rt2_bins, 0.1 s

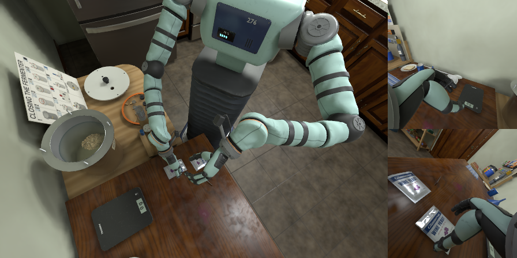R 518 -25 43, 0 0 -100, 56 83 0, 74, tips 13 -4 105, 18 83 105, 3 82 105. L 562 60 362, 18 -69 -70, -97 -25 0, 32, tips 13 -17 105, 18 -61 105, 3 -62 105. Base. Camera 686 90 868, -42 -13 -90, -44 90 7

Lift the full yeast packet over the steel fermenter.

0 128 128 122 128 128 128 22 128 128 128 128 128 128 128 128 128 128 128 128 128 128 128 155 128 128 128 128 128 128 128 128 128 128 128 128
